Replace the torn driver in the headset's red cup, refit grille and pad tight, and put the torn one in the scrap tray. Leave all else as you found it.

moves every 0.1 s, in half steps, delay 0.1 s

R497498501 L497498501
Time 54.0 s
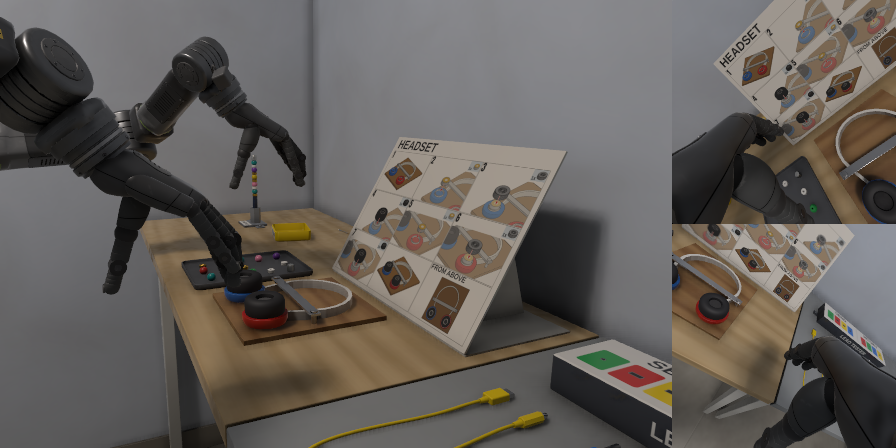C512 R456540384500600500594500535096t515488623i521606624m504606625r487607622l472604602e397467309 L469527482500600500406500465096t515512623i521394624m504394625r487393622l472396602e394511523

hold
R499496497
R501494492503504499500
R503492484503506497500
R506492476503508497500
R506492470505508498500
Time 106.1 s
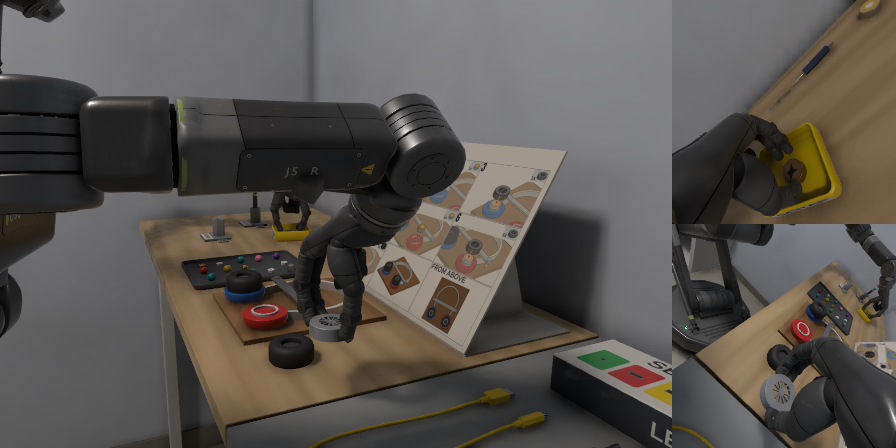C512 R497553387500600500441500580039t515519624i524574625m506574625r490543556l478542551e443504347 L471567579500600506406502466035t515478624i524428626m507429625r490460566l479460559e371522585

L497450501490500498500
L498474499
hold
hold
hold
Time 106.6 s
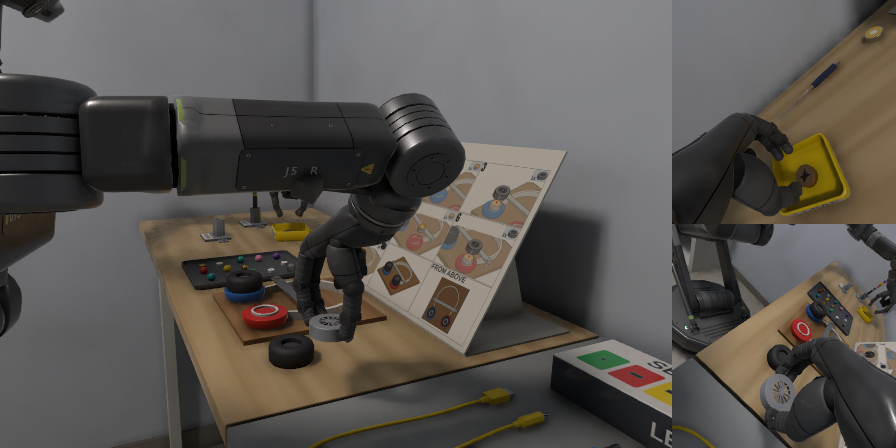C512 R497553387500600500441500580039t515519624i524574625m506574625r490543556l478542551e443504347 L471559579500600500406500466035t515478624i524428626m507429625r490460566l479461560e370520586

hold
Lt499504501i499495501m499503498
Lt499514502i497484502m498517487
Lt499525501i495473500m499526469
Lt500529498i494473497m500524460
Lt501521497i494482496m501511468
Lm501502480
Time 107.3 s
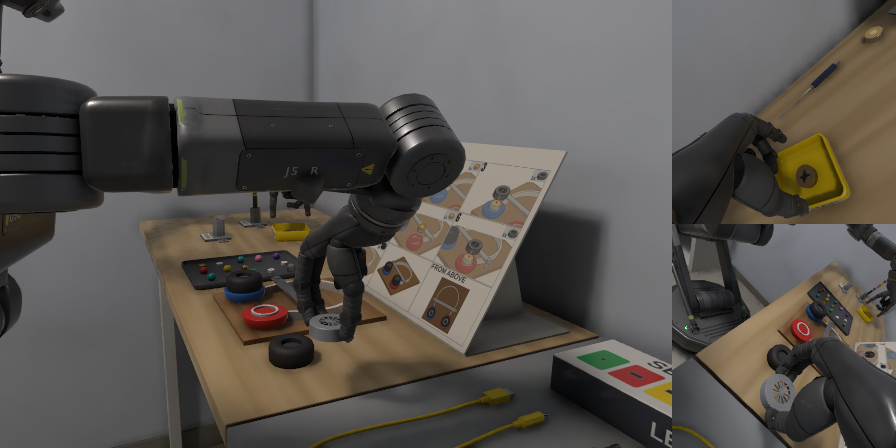C512 R497553387500600500441500580039t515519624i524574625m506574625r490543556l478542551e443504347 L471559579500600500406500466062t514505625i518399626m505456589r490460566l479461560e370520586

Lm501500491
Lm500500495
L502496496t500493501i500502501
L518492484500504500500t500487501i500508501
L540488469500506500500t500486500i500511502
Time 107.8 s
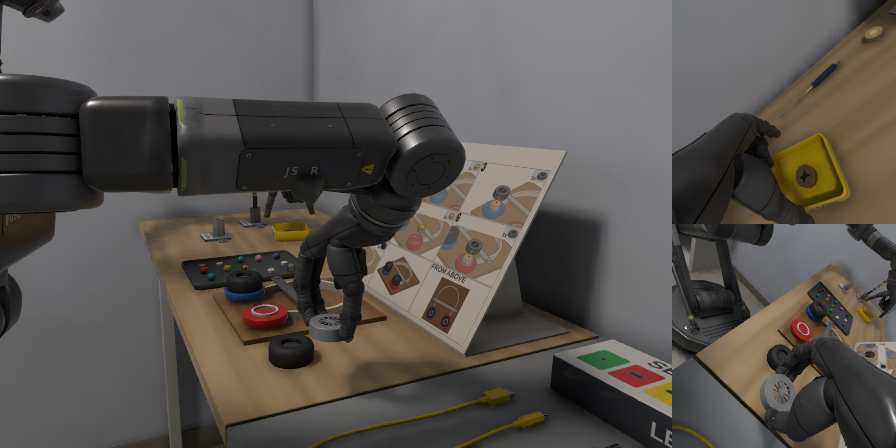C512 R497553387500600500441500580039t515519624i524574625m506574625r490543556l478542551e443504347 L471559579500600500406500466067t515508624i515395624m506457575r490460566l479461560e372521585

L563486451500510500500t500488494i500512500
L580486437500512500500t500488488i500506499
L594488423500512500500t501488484
L603490418500512500500t500495491i500505491e615514452
L608494412501512498500t500495493i500511483e617508442
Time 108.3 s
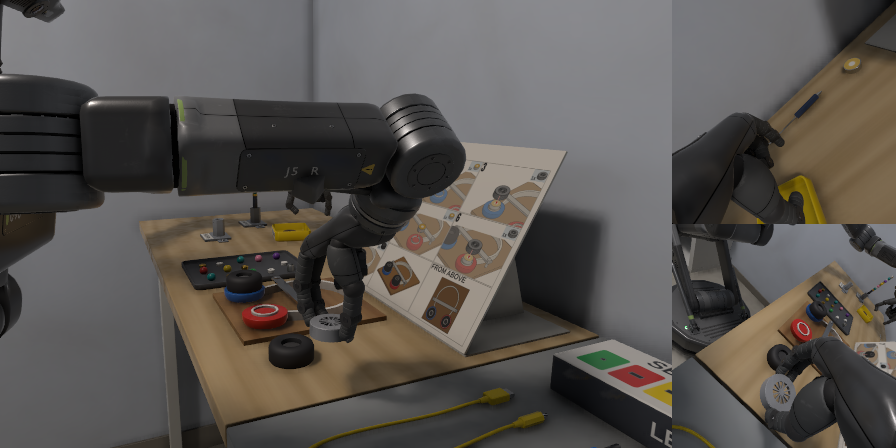C512 R497553387500600500441500580039t515519624i524574625m506574625r490543556l478542551e443504347 L492557563500600499403499476037t516486610i515412624m506457575r490460566l479461560e395527578

L607498414501514498500i501510483e611504435
L605506415501514498500t500497498i500501500m500500499e606504426
L600512421501514498500t500494498i500501504m500500498r500500498l500499498
L586520433501512498500t500499499i500500499m501500500r500499500l500499500
L570528445501510498500t500496499i501506493m500500499r500500499l501500499
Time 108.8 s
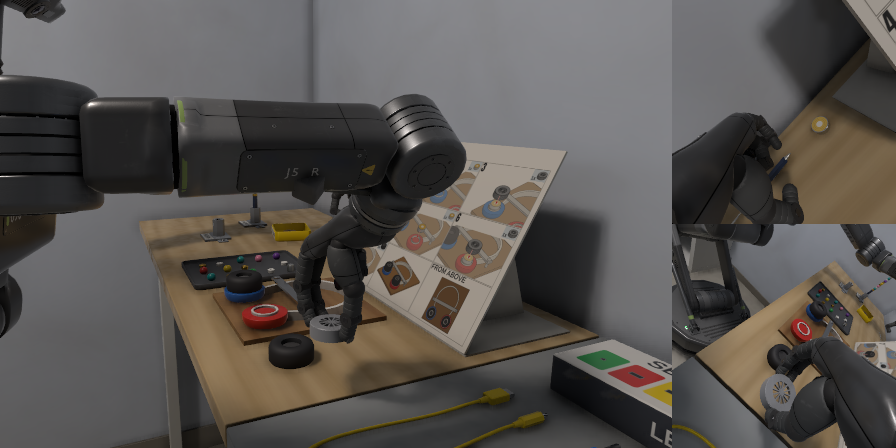C512 R498553387500600500441500580039t515519624i524574625m506574625r490543556l478542551e442504347 L516558544500600500401500486027t516481607i516421615m506457573r490460565l478461559e419527560

L546534463501510498500t500494499i501509493m500500497r500500497l501500498
L527534477501508498500t500503501i500498498m500500501r500500501l500500501
L512524492i500498499r500500501l500500501
Lt500506501m500500502
hold
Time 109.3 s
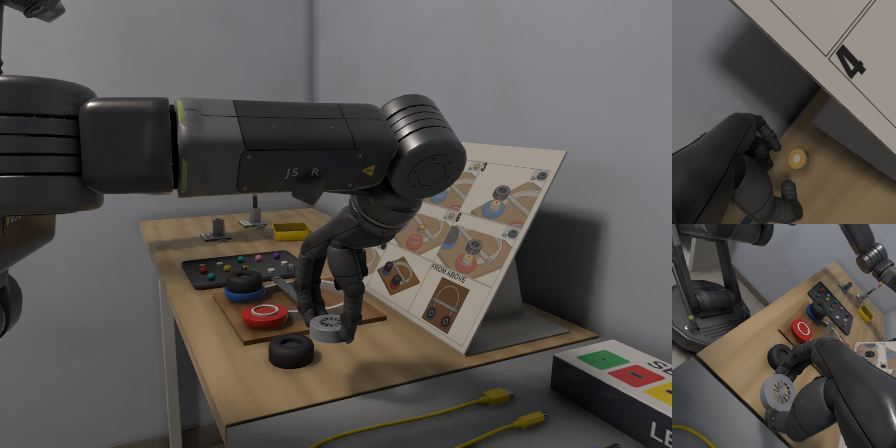C512 R497554387500600500441500580039t515519624i524574625m506574625r490543556l478542551e442504347 L525566537500600500400500493027t516482607i516423608m506457574r490460566l479461559e425529553

Rt504534489i498481495
hold
hold
hold
L497498503
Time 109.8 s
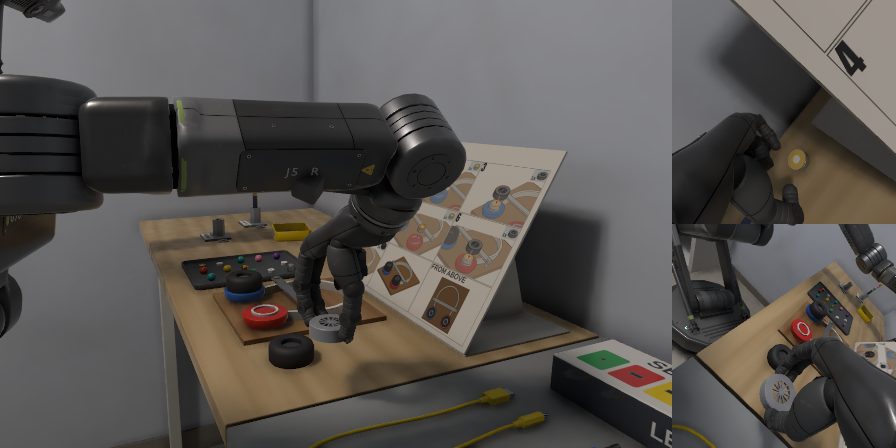C512 R497554387500600500441500580039t516519624i524574625m506574625r490543556l478542551e442504347 L525566537500600500400500492028t516483607i516424608m506457574r490460566l479461559e425529553

hold
hold
hold
L507512499
L517528496
L519544495
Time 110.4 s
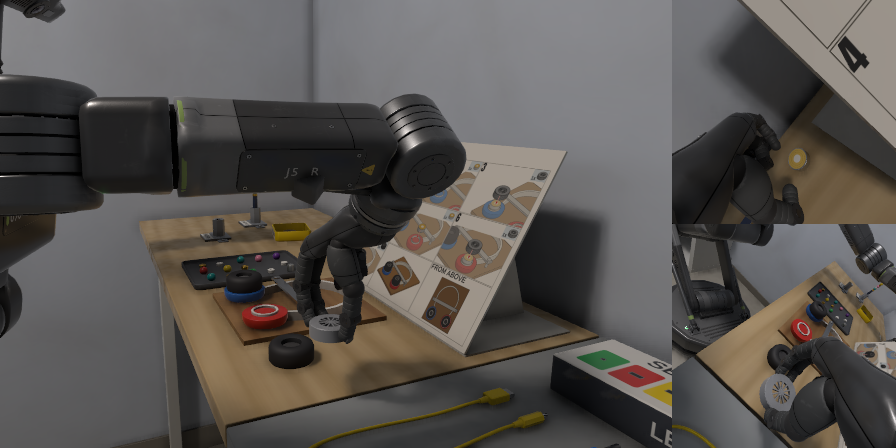C512 R497553387500600500441500580039t516519624i524574625m506574625r490543556l478542551e442504347 L527568537500600500400500492028t516483607i516424608m506457574r490460566l479461559e426530551

L514546497
L504542500
L500530500
L497514501
hold
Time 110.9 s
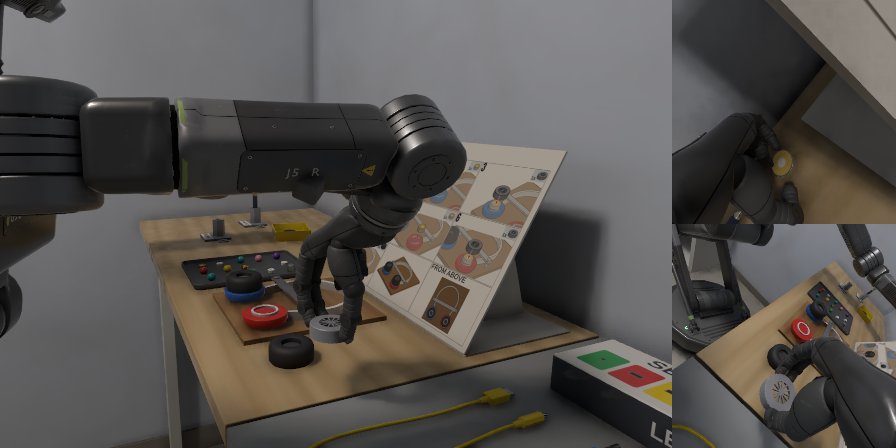C512 R497554387500600500441500580039t516519624i524574625m506574625r490543556l478542551e442504347 L529577537500600500400500492028t516483607i516424608m506457574r490460566l479461559e427533548

L497504501i500499500
hold
hold
L497496501i499499500
L497490501t501496499i500502500
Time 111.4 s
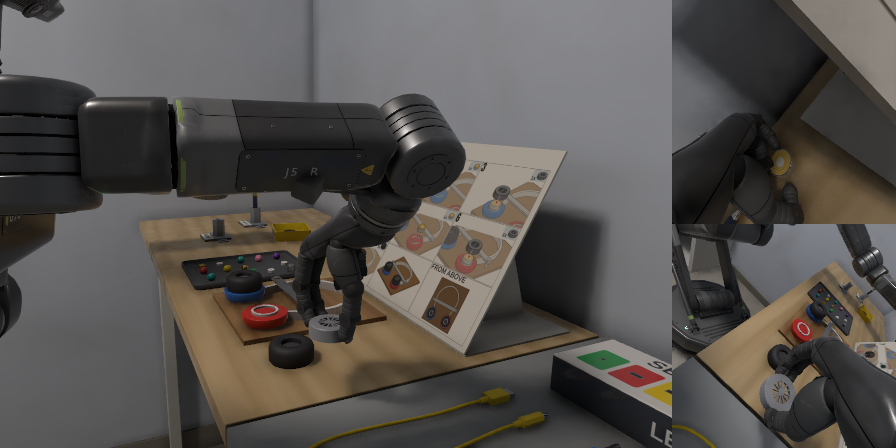C512 R497554387500600500441500580039t516519624i524574625m506574625r490543556l478542551e442504347 L529577537500600500400500492028t516483607i516423607m506457574r490460566l479461559e427533548

L497488501t500494499i500505500
Lt501495500
Lt500497500i500505500
Li500505500
Rt502534489i497481495 Lt500499500i501505500
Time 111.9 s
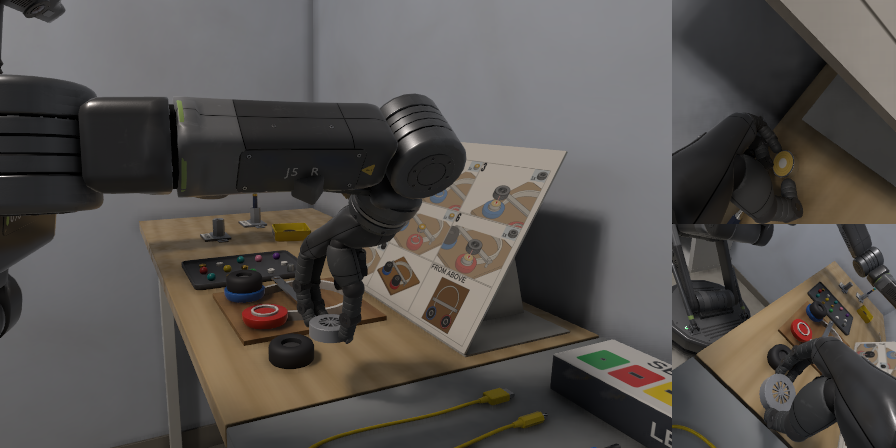C512 R497553387500600500441500580039t516519624i524574625m506574625r490543556l478542551e442504347 L529576537500600500400500492019t517477606i517430607m506457574r490460566l479461559e427533548

Lt500504500i501505500
Li501505500
Lt500499500i500501500
Lt500494499i500501499m500500499r500500499l500500499
Lt500492499i500503498m500500497r500500497l501500497
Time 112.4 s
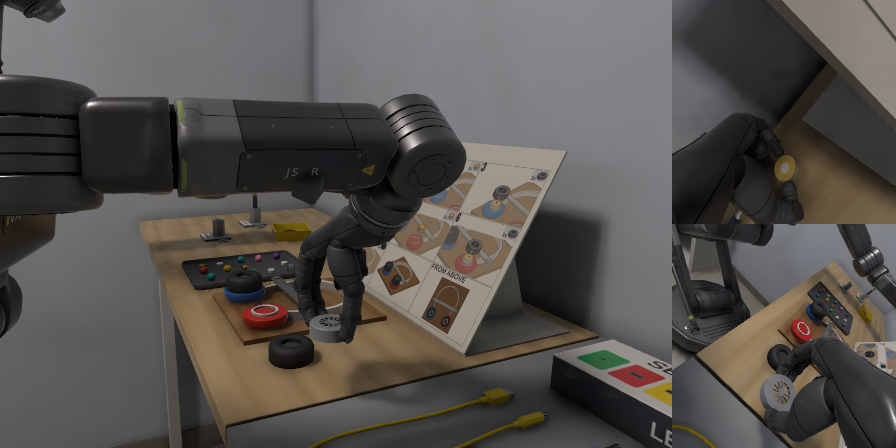C512 R497553387500600500441500580040t516519624i523574625m506574625r490543556l478542551e442504347 L529576537500600500400500492018t517478606i518434608m506457574r490460566l479461559e427533548

Li501505498
Lt501494499i501507498m500500497r500500497
Lm500500497r500500497l501500498
Lm500500497l500500498
Lm500500497r500500497l500500498
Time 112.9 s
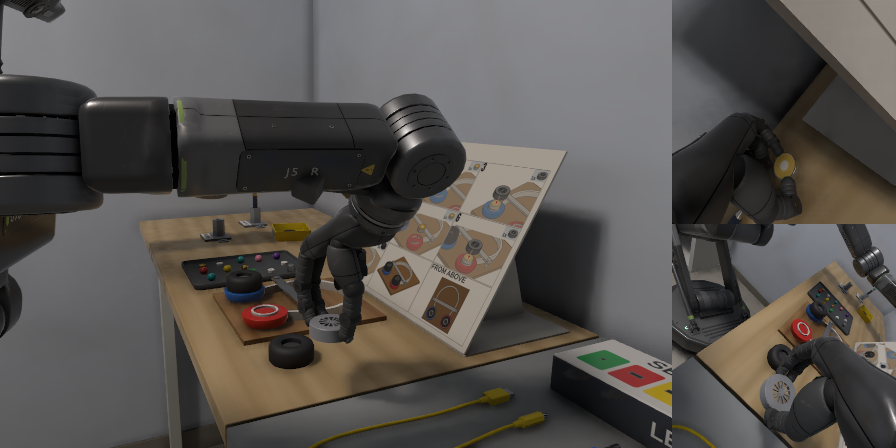C512 R497553387500600500441500580040t516519624i523574625m506574625r490543556l478542551e442504347 L529576537500600500400500492015t517475607i517434608m506457569r490460561l479461555e427533548

Lt500495498m500500497r500500497l500500498
hold
Rt501534489 L496490500500504500500m500500497r500499498l500499498
L491474500500510500500
L472460499500514500500
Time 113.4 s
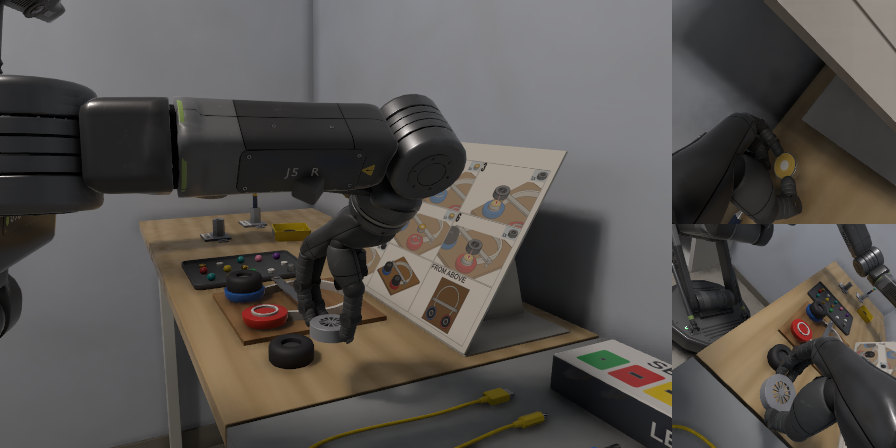C512 R498554387500600500441500580040t515519624i523574625m506574625r490543556l478542551e442504347 L528574537500600500400500495015t517475607i517434608m506456565r490459558l479460552e427532549

L441456496498516499500m500499498r500499498l500499499e461494555
L407460488500516500500e437500575
L383462478500518500500e424502580
L373464462500520500500r499498499l500499499e423502571
L372466449497522501500e429498558
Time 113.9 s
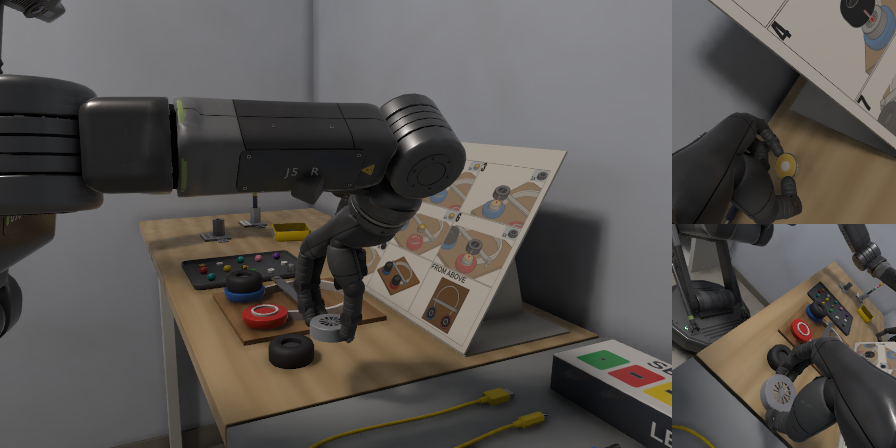C512 R497553387500600500441500580040t514519624i523574625m506574625r490543556l478542551e442504347 L507564533501600501400501510016t517475607i517434608m506455563r490458556l478459551e411532566

L376472433499522502500e441496544
L385474419499522502500
L393476405499524502500
L403476397498524504500
L414480386499524502500
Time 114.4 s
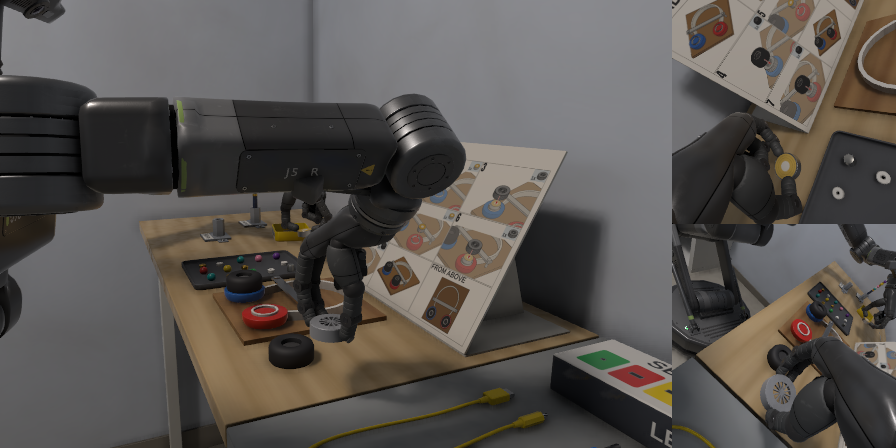C512 R497553387500600500441500580040t514519624i523574625m506574625r490543556l478542551e442504347 L480558513501600500404501529016t517475607i517434608m506455563r490457556l478458551e402531573

L427482377499524502500
L442484368499526502500e560504456
L459486364499524502500e576500441
L471490361499524502500
L483492358498524499500
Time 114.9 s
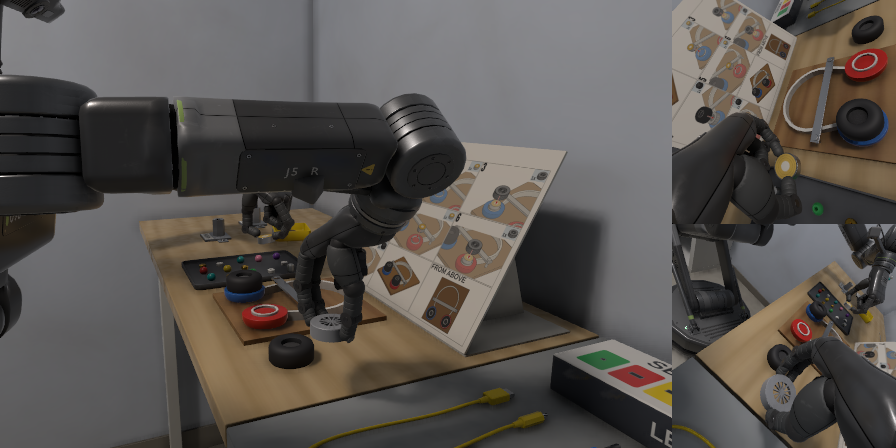C512 R497553387500600500441500580040t514519624i523574625m506574625r490543556l478542551e443504347 L467555481500600500412500548016t517475607i517434608m506455563r490457556l478458551e416532562

L496496359498524499500
L509502360498522499500
L518508364500522500500
L526516374500520500500
Rt504534489m500482493 L527524392498520499500
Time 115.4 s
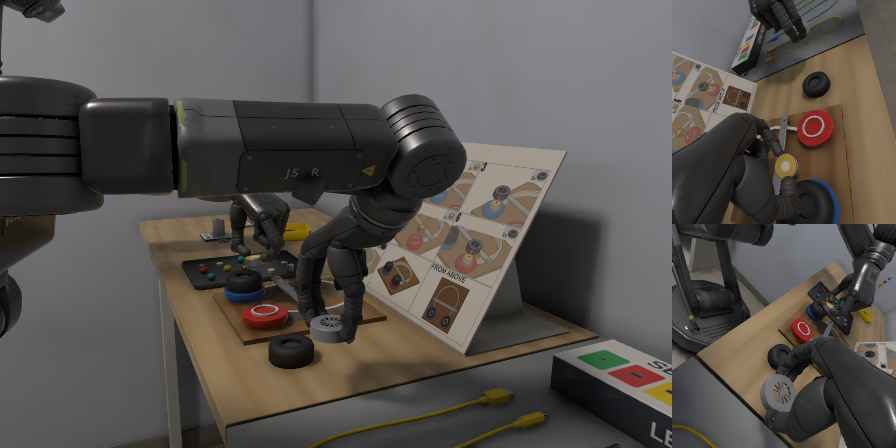C512 R497554386500600500441500580040t514519624i523574625m506574625r490543556l478542551e442504347 L469557447499600501423499563016t517475607i517434608m506455563r490457556l478458551e434533535

L527536418498518499500
L520542450498516499500e508514462
L510542478498514499500t499495497m500499500
L502532496498512499500
hold
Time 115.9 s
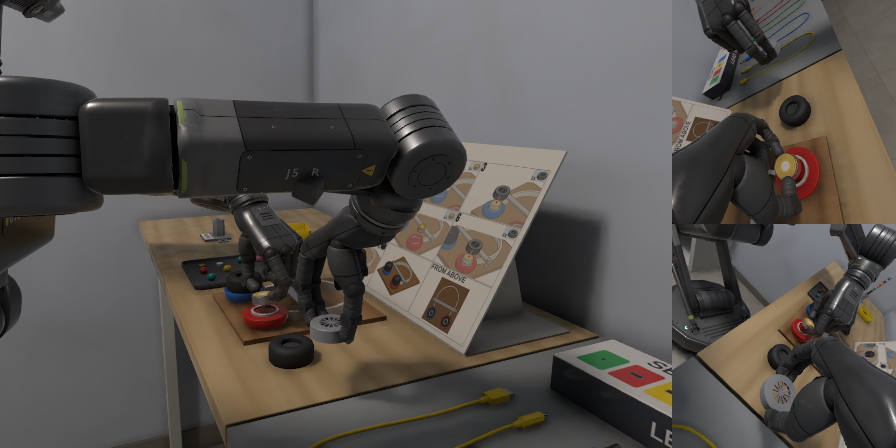C512 R497554387500600500441500580040t516519624i523573625m506574625r490543556l478542551e442504347 L473566434499600500432499573016t517475607i517434608m506455563r490457556l478458551e436537526

L498504504
hold
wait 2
L501500503
Rt502534490i498482495m500483494 L504504502
L504506502
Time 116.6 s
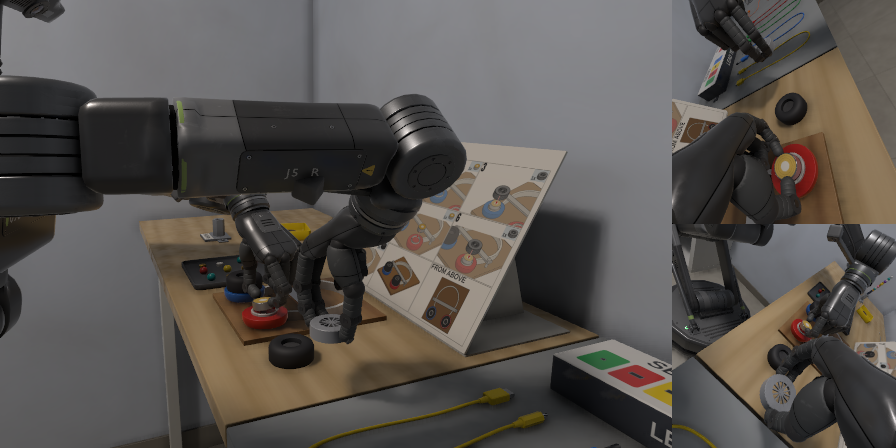C512 R497554387500600500441500580040t516519624i523573625m506574625r490543556l478542551e442504347 L474567435499600500433500574016t516475607i517433608m506455563r490457556l478458551e436538526

L499506502
L497504501
L497506501
hold
L499508502
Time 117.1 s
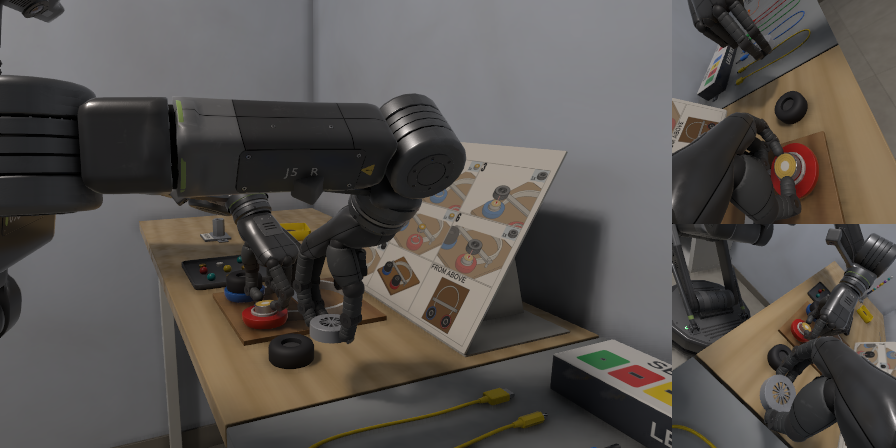C512 R497553387500600500441500580040t515518624i523573625m506573625r490543556l478542551e442504347 L474568434500600500433500574016t516475607i517433608m506455563r490457556l478458551e436538526

hold
hold
L497504503
L497500503
L498502504
L500504504
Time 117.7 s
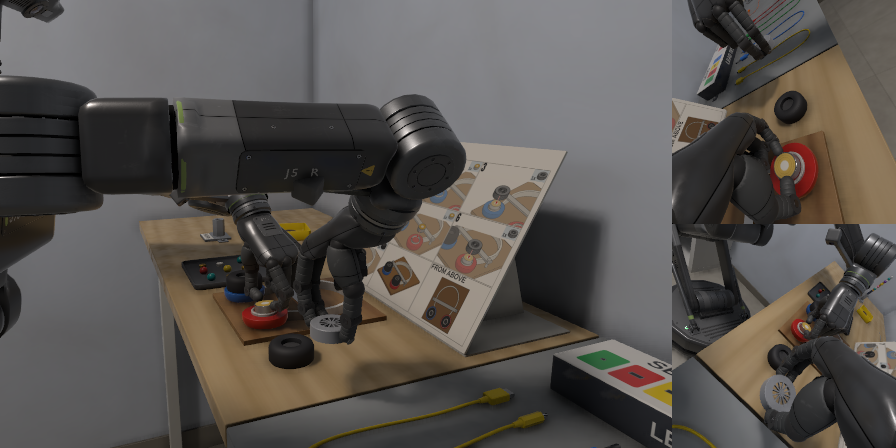C512 R497554387500600500441500580040t515518624i523573625m506573625r490543556l478542551e443504347 L474568435499600500433500574016t516475606i517433608m506455563r490457556l478458551e436538526

L499504506
L497506507
L493506506
L492506503
L494506499
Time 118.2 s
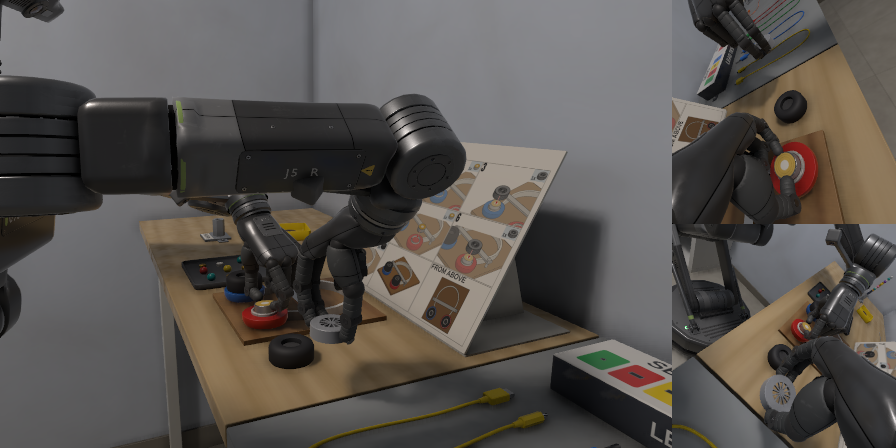C512 R497554386500600500441500580040t515518624i523573625m506573625r490543556l478542551e443504347 L474569435500600500433500574016t516474606i517432608m506455563r490457556l478458551e435539527

L497506497
L499506497
L503504499
L502504501
L499506502
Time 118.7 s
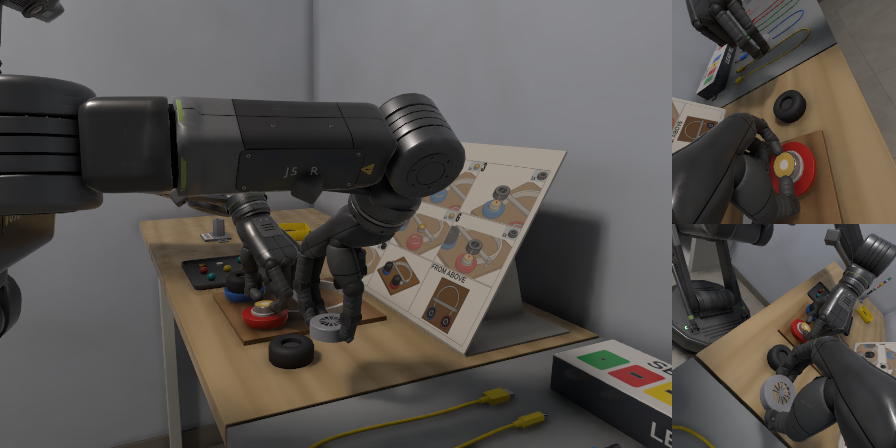C512 R497553387500600500441500580040t515518624i523573625m506573625r490543556l478542551e443504347 L474569435499600500433500574016t516474606i517433608m506455563r490457556l478458551e435538526

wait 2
L497502501
Lt500497500i501506498
L497500501t500499500i500502499
Lt500501500i500499500
Lt500502500
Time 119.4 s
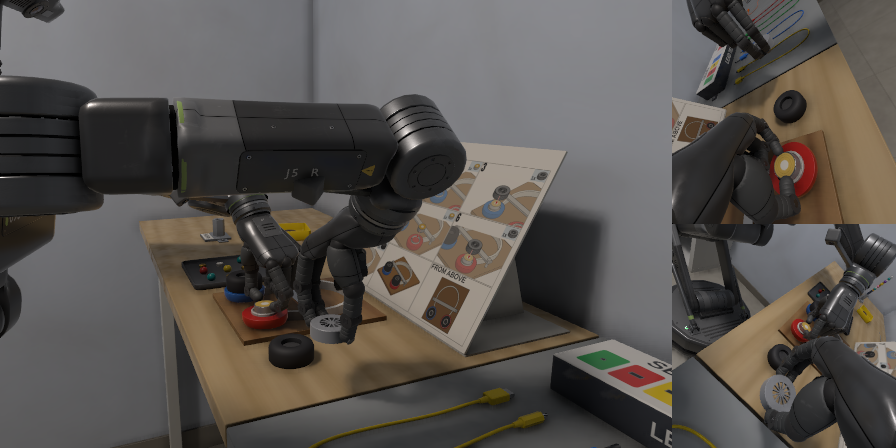C512 R497554387500600500441500580040t515518624i523573625m506573625r490543556l478542551e443504347 L474569435499600500433500574016t516474606i517432608m506455563r490457556l478458551e436538526

Lt500503500i500498500
Lt500503500i500498500
Lt499505500i499493499m500501502r500501501l500501501
Lt500504500i499494499m500501505r500501502
Li499496499m500500506r500502506l501502505
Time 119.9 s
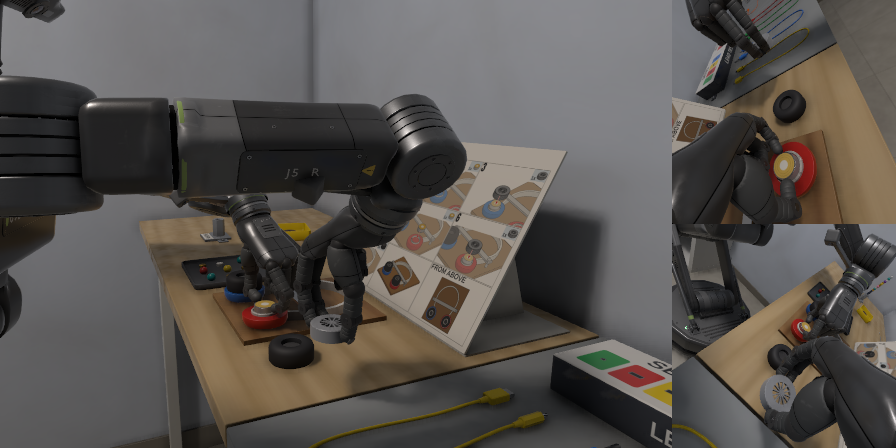C512 R497554387500600500441500580040t515518624i523573625m506573625r490543556l478542551e442504347 L474569435499600500433500574023t515479606i517427608m506455564r490458556l478459551e435539526

Lm500500506r500501504l501501504
Lm500500506r500503505l501501506
Lm500501505r500502503
Lr500501503l500501504
Ll500500502
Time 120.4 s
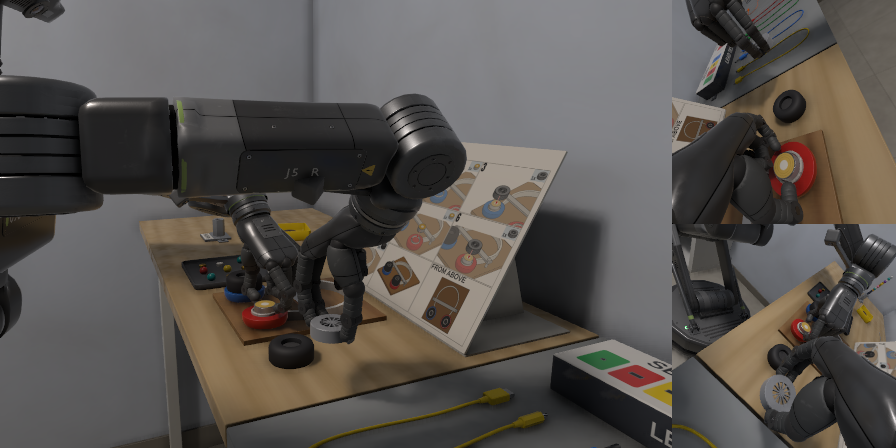C512 R497554387500600500441500580040t515518624i523573625m506573625r490543556l478542551e442504347 L474569435499600500433500574026t516481606i516425607m506456574r490461563l478461558e435539526

Lr500500502
Lr500499502
L498484504501496498500
L498460504501492498500
L495430515500486500500
Rt502535489i499483496m500484494 L489410535500484500500
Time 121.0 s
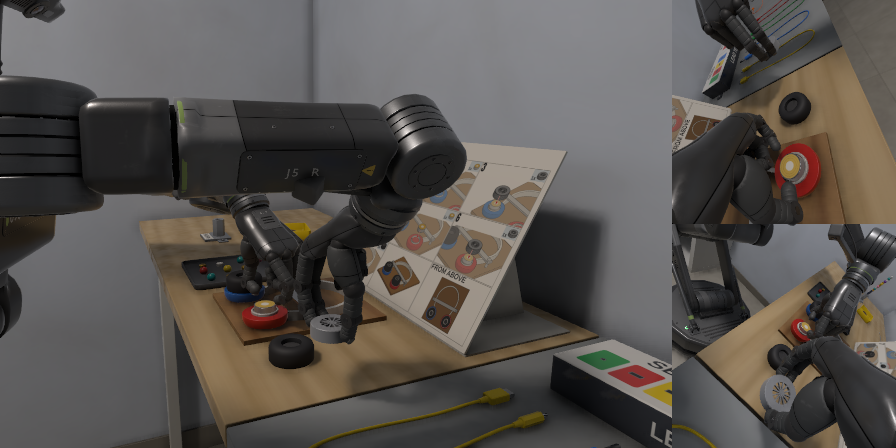C512 R497554387500600500441500580040t515518624i523573625m506573625r490543556l478542551e442504347 L474562436500600500429500570026t516481606i516425607m506456574r490460566l478461560e436535526

R492496514500492500500 L484402563500482500500
R481490533498476499500 L478404591500480500500e489450565
R467488560498458499500 L476414611500480500500e476456581
R455486583500448500500 L473426623500478500500e465462590
R446488603500440500500 L470436629500478500500
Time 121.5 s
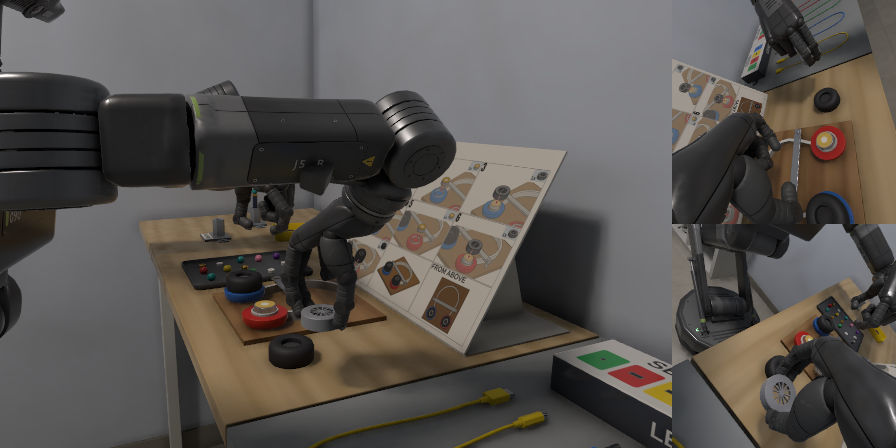C512 R492552397500600500423500564040t514519624i524573625m507574625r490543556l478542551e445502351 L469541457501600500418501557026t516481606i516425607m506456574r490460566l478461560e432524542

R439492615500438500500e531490559 L469446631499476502500
R437498621500434500500e534486573 L470450635501476503500
R436506618500434500500 L468456639502476501500
R440516607499436502500t505535489 L466464638502476501500
R450524590499440502500 L466472638502476501500
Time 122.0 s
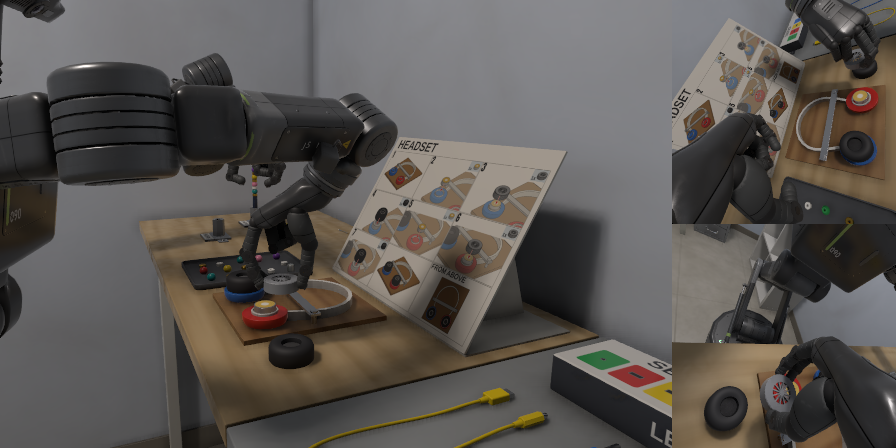C512 R478553425501600499401501514040t514519624i524573625m507574625r490543556l478542551e453501368 L462529490501600500408501539026t516481606i516425607m506456574r490460566l478461560e416520565

R466532564502444501500e523514573 L469478637500478500500
R480540537502450501500e514514554 L470484635500478500500
R489534515502464501500 L471492622502480501500
R495518502500482500500 L473502606501482503500
L480512581501482503500
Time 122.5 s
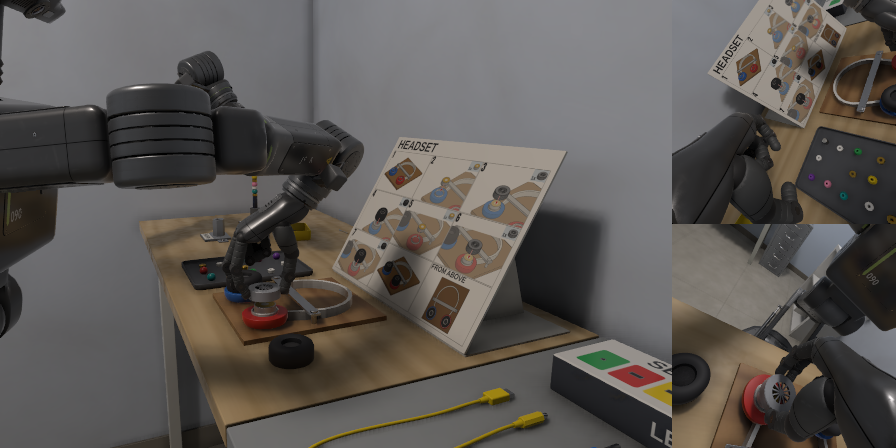C512 R473561434500600500402500478040t515518624i524573625m507574625r490543556l478542551e456504380 L455527522500600500403500522026t516481606i516425607m506456574r490460566l478461560e390519581

L487524555500484500500
L491522531501488498500
L496514514
hold
L500498496502500501500
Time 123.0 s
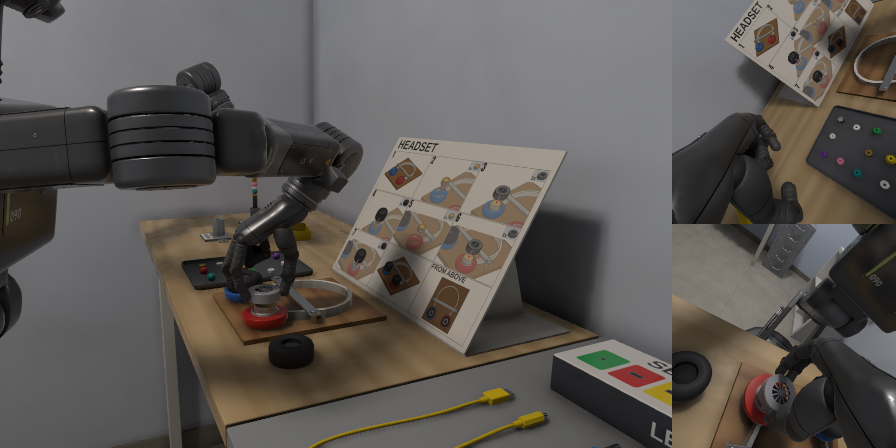C512 R473561434500600500402500478040t515518624i524573625m507574625r490543556l478542551e456504380 L453531530501600500401501514026t516481606i516425607m506456574r490460566l478461560e380519584

hold
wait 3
R499498497
R500498496 L498498495
hold
hold
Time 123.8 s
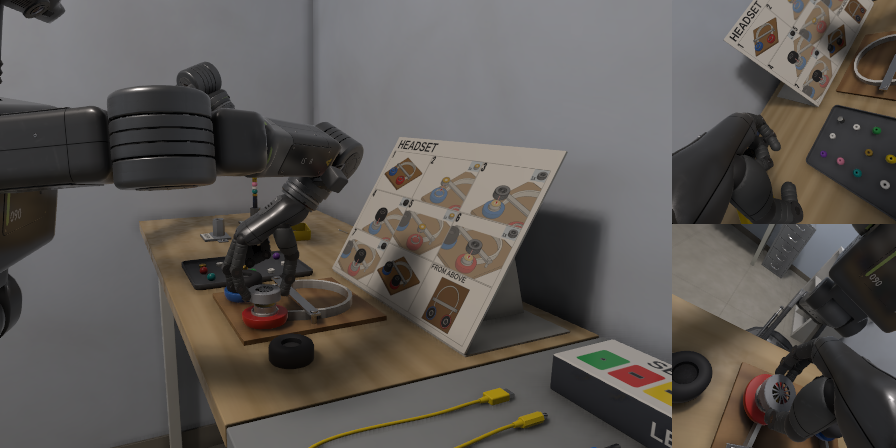C512 R473561434500600500402500478040t515518624i524573625m507574625r490543556l478542551e456504380 L453531530500600500401500514026t516481606i516425607m506456574r490460566l478461560e381519584

hold
R498508499t505535489m499484495
R496518498
R496524498
R499520497
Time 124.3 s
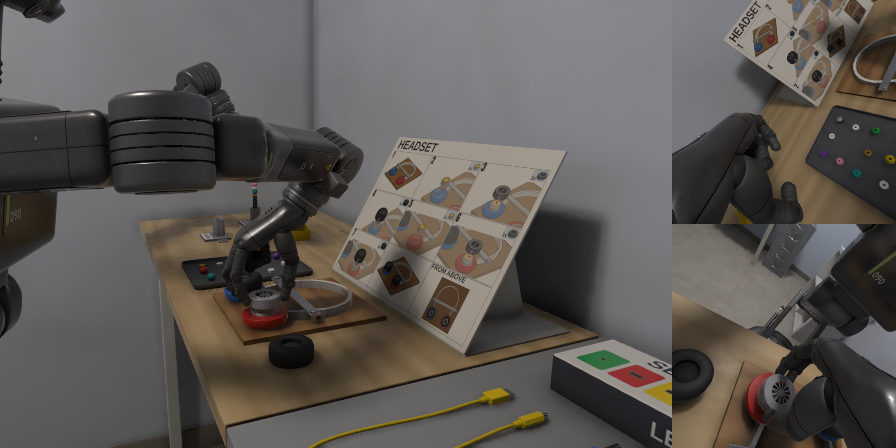C512 R473564434500600500402500478040t517518624i524573625m506573625r490543556l478542551e456506380 L453531530500600500401500514026t516481606i516425607m506456574r490460566l478461560e381519584

hold
hold
hold
R499502497500546500500e493498471
R496502498500592500500
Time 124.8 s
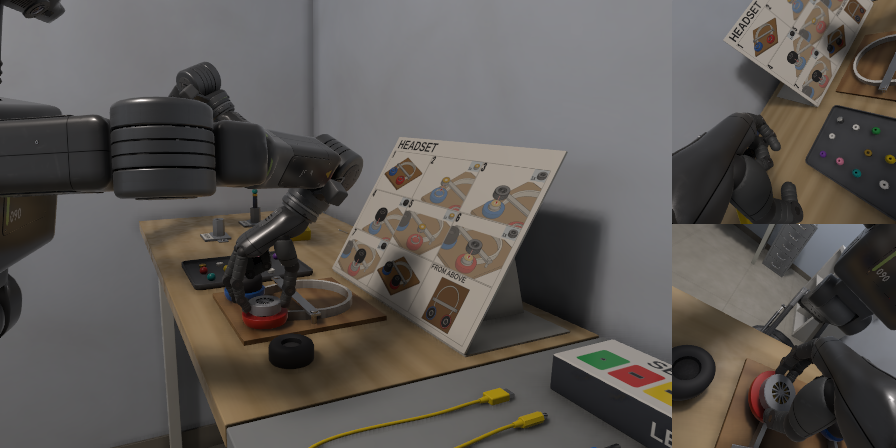C512 R473565434500600500400500496039t517519624i524573625m506573625r490543556l478542551e456507378 L453531530500600500401500514026t516481606i516425607m506456574r490460566l478461560e381519584

R497502497500620500500t501535489
R497502497502622501500e469502401
R498500499502622501500
R498500499500624500500
R498502499500624500500e447482407
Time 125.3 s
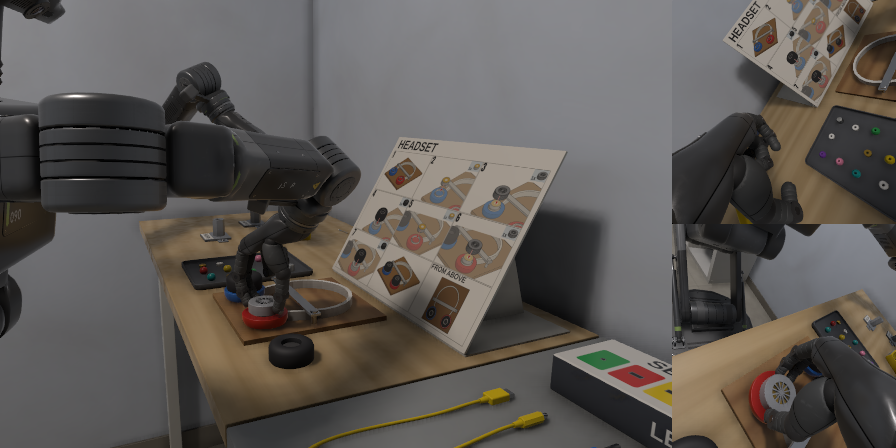C512 R473565434500600499436501577039t516519624i524573625m506573625r490543556l478542551e448506356 L453531530500600500401500514026t516481606i516425607m506456574r490460566l478461560e381519584

R498502499501620498500
R498502499503606499500e454452445
R498502499503592499500
R498502499500582500500e475434487
R498502499500574500500
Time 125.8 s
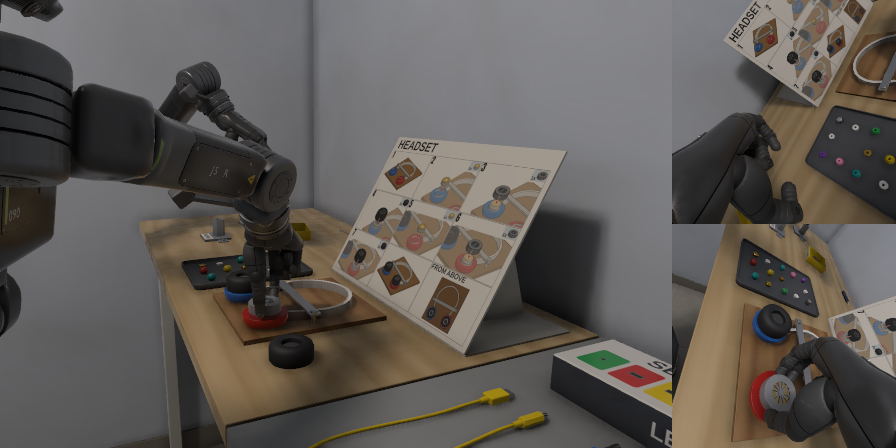C512 R473565434500600499523501597039t516519624i524573625m506573625r490543556l478542551e438495344 L453531530500600500401500514026t516481606i516425607m506456574r490460566l478461560e381519584

R498502499500568500500e489450506
R496502498500564500500e496486500
R496502498500566500500e504520495
R498502499500574500500e511546496
R498502499500584500500e524562506
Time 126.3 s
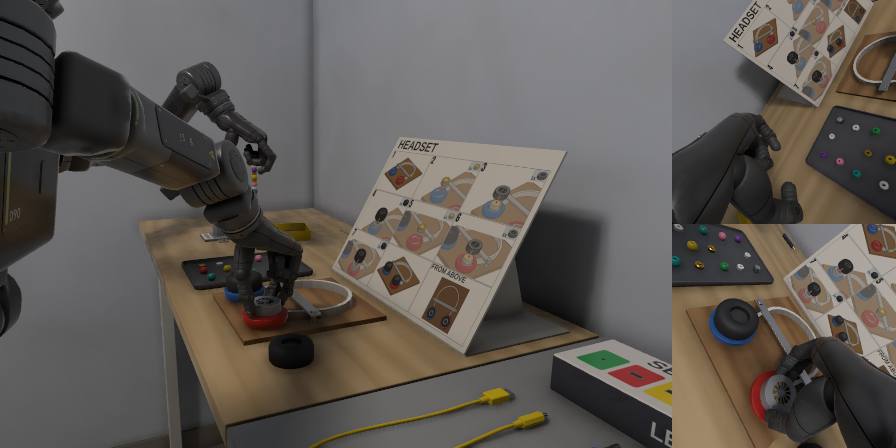C512 R473565434499600499568501574039t515519624i524573625m506574625r490543556l478542551e437493343 L453531530500600500401500514026t516481606i516425607m506456574r490460566l478461560e381519584

R499502497500594500500
R501502498500608500500
R501500498498618499500
R499500497498622499500e557494610
R499502497498622499500e550488616
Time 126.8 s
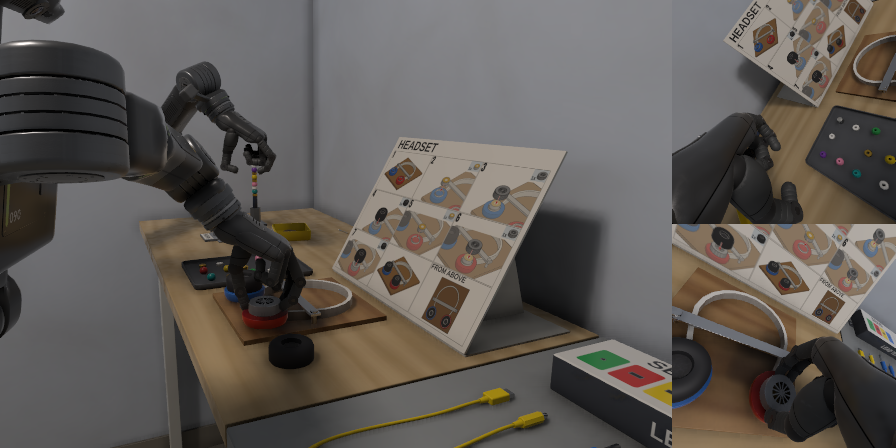C512 R473565434499600500600501492039t515519624i524573625m506574625r490543556l478542551e449498359 L453531530500600500401500514026t516481606i516425607m506456574r490460566l478461560e381519584

R499500497498622499500e540488613
R499502497498624499500e528470617
R499500497498622499500e511444610
R497500497498606499500t502522495i498489498m500490497e502448590
R497500497498564499500t501504500i500498500m500498500
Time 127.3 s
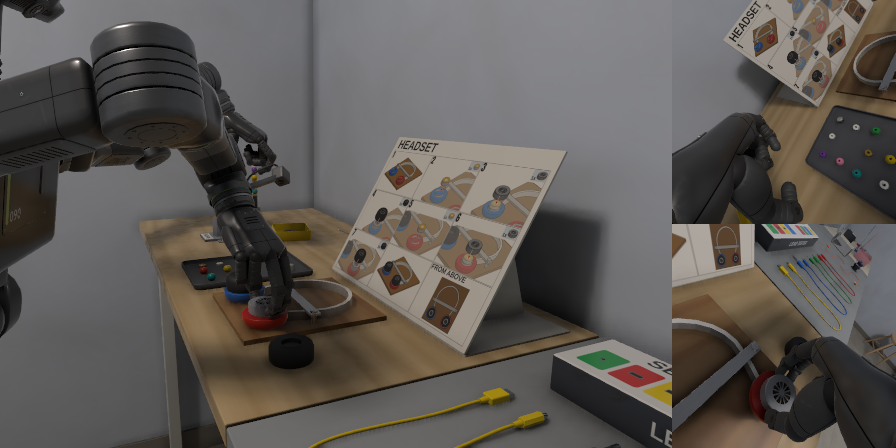C512 R473565434500600500547500412040t515519624i524573625m506574625r490543556l478542551e454489384 L453531530500600500401500514026t516481606i516425607m506456574r490460566l478461560e381519584

Rt500499500i500501500m500501500
Rt500498500i500501500m500501500
Rt500499500i500502500m500502500
Rt500499500i500503500m500502500
R498498499t500495500i500505500m500505500r500499502l500499502
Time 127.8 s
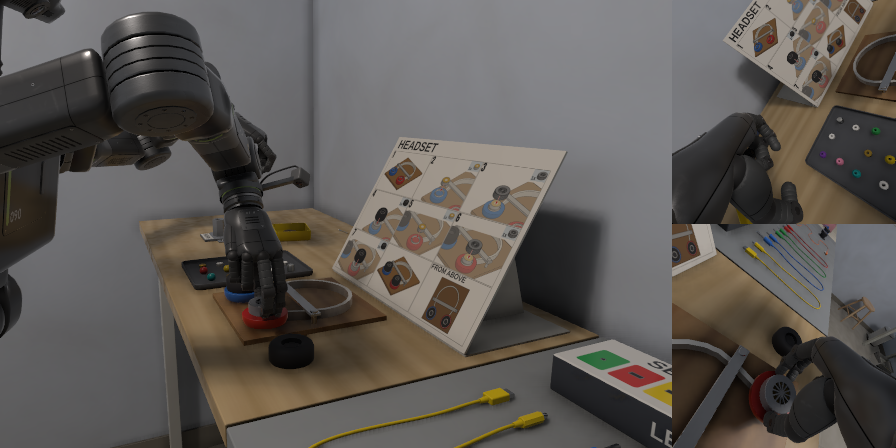C512 R473566434500600500538500407046t515515625i524576625m506577625r490543556l478542551e454489386 L453531530500600500401500514026t516481606i516425607m506456574r490460566l478461560e381519584

Rt500497500m500503500r500499504l500499503
Rt500499500i499502500r500497505l501498506
Rr500499506l501499503
R499498497502484501500t500502500e496490494
R499498497502442501500r500501503l500500502
